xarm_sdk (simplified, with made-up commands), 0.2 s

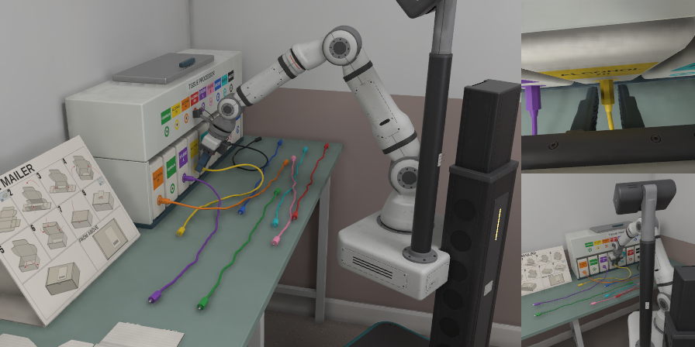R 611 306 68, 40 22 -89, 48 -88 0, 22. Base. Camera -762 1444 713, 65 -67 -35, -71 -70 0
arm.set_servo_cartesian([611.0, 306.2, 68.4, -180.0, -27.4, 28.7])
arm.set_gripper_position(172)
base.move(0.0, 0.0, 0.0)

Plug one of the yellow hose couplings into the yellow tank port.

arm.set_servo_cartesian([610.7, 305.8, 68.6, -180.0, -27.6, 28.7])
arm.set_gripper_position(197)
base.move(-0.1, 0.0, 0.0)
